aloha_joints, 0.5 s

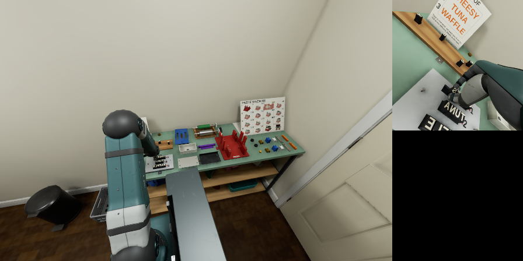R joints 94 40 116 -13 0, 42 -538 38, 0 0 -100, -7 -100 0, 5, tips 15 32 124, 16 60 125, 7 44 70. Torso joints 637. Base. Head -105 41. Camera -82 92 797, -20 -73 -66, -97 26 0
[1.633, 0.702, 2.026, -0.235, 0.006, 0.05, 0.015, 0.032, 0.124, 0.016, 0.060, 0.125, 0.007, 0.044, 0.070, 0.637, 0.000, 0.000, 0.000, -1.834, 0.721]

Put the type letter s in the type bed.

[1.632, 0.709, 2.022, -0.237, 0.006, 0.08, 0.015, 0.030, 0.124, 0.016, 0.062, 0.126, 0.006, 0.044, 0.071, 0.637, 0.000, 0.000, 0.000, -1.834, 0.721]
